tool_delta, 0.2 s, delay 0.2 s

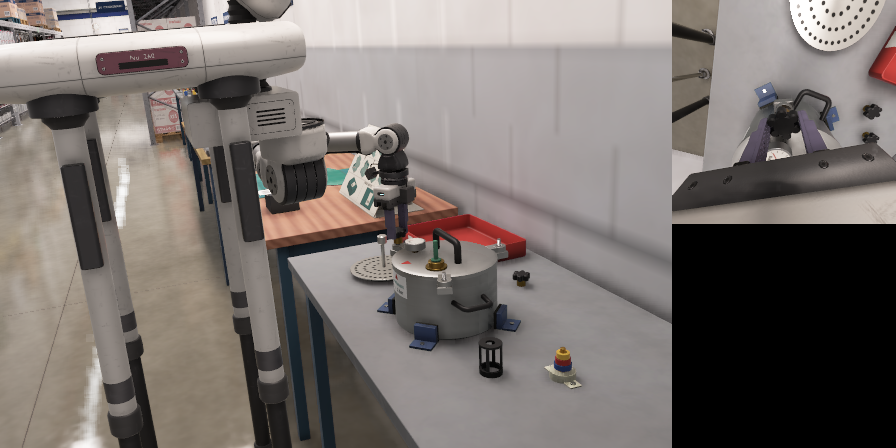R 107 474 1466, 0 100 0, 64 0 77, 39. Base. Camera 660, -3 29 96, 100 9 0

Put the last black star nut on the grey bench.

R500501500500500392490 B500500500
